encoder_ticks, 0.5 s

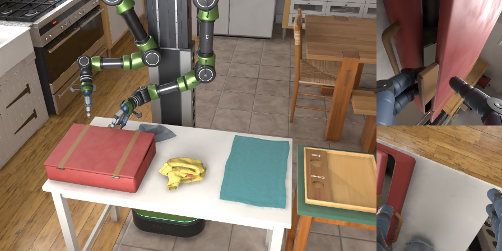R joints 70 -32 124 49 -93 85, 242 -361 137, 17 0 -99, -89 -42 -15, 126, tips 0 -75 146, 12 74 147, -12 74 147. L joints -77 -6 80 -102 -60 -54, 349 -182 122, 69 -43 -59, 65 -1 76, 28, tips 0 23 145, 12 -22 147, -12 -23 147. Torso joints 748. Base. Camera 1875 528 1232, -81 -18 -56, -21 98 -1
2849,1689,3457,2607,995,3017,126,0,-75,146,12,74,147,-12,74,147,1170,1977,2957,884,1365,1435,28,0,23,145,12,-22,147,-12,-23,147,748,0,0,2048

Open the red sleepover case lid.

2849,1689,3457,2607,996,3016,126,0,-75,146,12,74,147,-12,74,147,1192,1954,3074,950,1406,1329,27,0,23,146,12,-22,146,-12,-21,147,748,0,0,2048
